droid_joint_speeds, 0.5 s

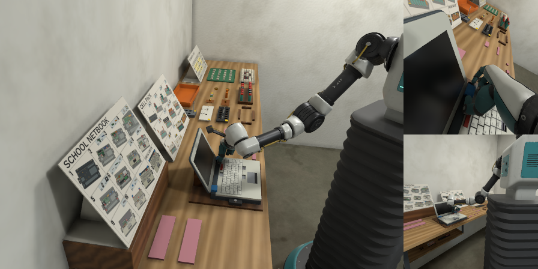R joints 25 18 56 -19 -93 132, 433 -508 41, 21 -14 -97, -71 -71 -5, 21, tips 17 21 107, 17 71 109, 7 44 65, -10 42 58, -22 41 52. Torso joints 450. Base. Camera 1197 319 810, -54 -68 -50, -79 61 3

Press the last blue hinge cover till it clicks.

[-0.02, 0.04, 0.04, 0.00, -0.06, -0.05, 0.78, -0.001, 0.000, -0.002, 0.000, 0.001, -0.002, 0.000, 0.001, 0.010, 0.000, -0.002, 0.010, -0.001, 0.000, 0.005, 0.000, 0.000, 0.000, 0.000]
